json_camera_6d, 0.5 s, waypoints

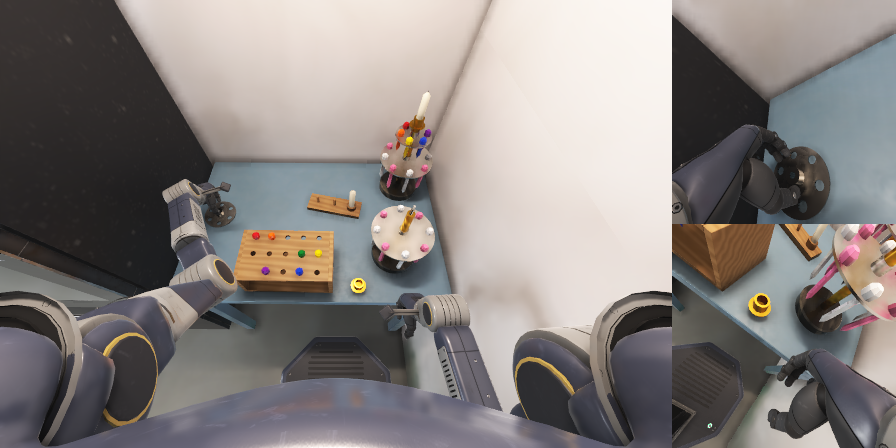R 190 276 676, -1 83 56, 0 -56 83, 41, tips 15 19 124, 24 75 126, 7 74 125, -10 40 66, -22 39 60. L -431 -66 888, 0 51 86, 34 81 -48, 42, tips 15 -18 125, 24 -75 126, 7 -75 125, -10 -40 66, -21 -40 60. Base. Head 0 59. Camera 785, 0 -52 -86
{"right": {"position": [0.190, 0.276, 0.676], "rotation": [-1.000, -0.007, -0.002, 0.002, -0.561, 0.828], "gripper": 0.041, "thumb": [0.015, 0.019, 0.124], "index": [0.024, 0.075, 0.126], "middle": [0.007, 0.074, 0.125], "ring": [-0.010, 0.040, 0.066], "little": [-0.022, 0.039, 0.060]}, "left": {"position": [-0.431, -0.066, 0.888], "rotation": [0.942, -0.290, 0.169, 0.336, 0.808, -0.484], "gripper": 0.042, "thumb": [0.015, -0.018, 0.125], "index": [0.024, -0.075, 0.126], "middle": [0.007, -0.075, 0.125], "ring": [-0.010, -0.040, 0.066], "little": [-0.021, -0.040, 0.060]}, "base": [0.000, 0.000, 0.000], "head": [0.000, 1.028]}

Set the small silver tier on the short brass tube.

{"right": {"position": [0.190, 0.276, 0.676], "rotation": [-1.000, -0.007, -0.003, 0.002, -0.561, 0.828], "gripper": 0.041, "thumb": [0.015, 0.018, 0.124], "index": [0.024, 0.075, 0.126], "middle": [0.007, 0.074, 0.125], "ring": [-0.010, 0.040, 0.065], "little": [-0.021, 0.039, 0.059]}, "left": {"position": [-0.445, -0.061, 0.899], "rotation": [0.937, -0.297, 0.182, 0.348, 0.805, -0.480], "gripper": 0.042, "thumb": [0.015, -0.018, 0.125], "index": [0.024, -0.075, 0.126], "middle": [0.007, -0.075, 0.125], "ring": [-0.010, -0.040, 0.066], "little": [-0.021, -0.040, 0.059]}, "base": [0.000, 0.000, 0.000], "head": [0.000, 1.027]}
